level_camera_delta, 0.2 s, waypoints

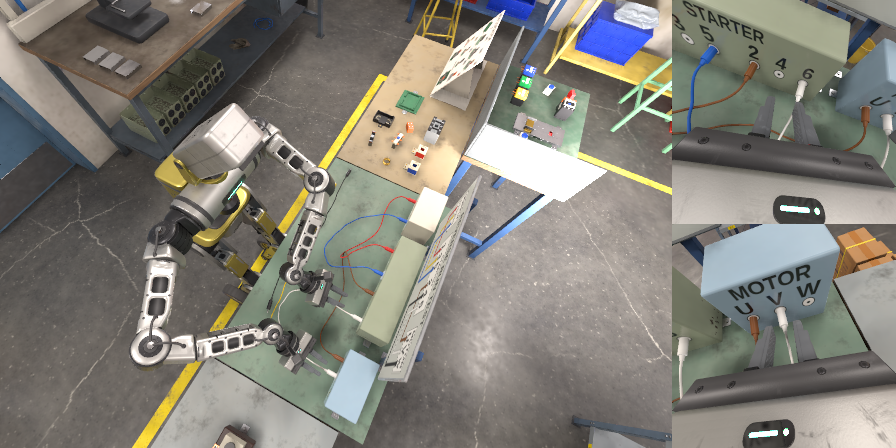R 6 1067 24, 69 59 -42, -52 0 -85, 26. L 76 1052 225, 77 59 -25, -30 -1 -95, 26. Base. Camera 1154, 5 90 43, 100 -5 0

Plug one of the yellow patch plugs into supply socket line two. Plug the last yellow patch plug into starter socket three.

R480490512501518500500 L491494549500480501500 B500500500
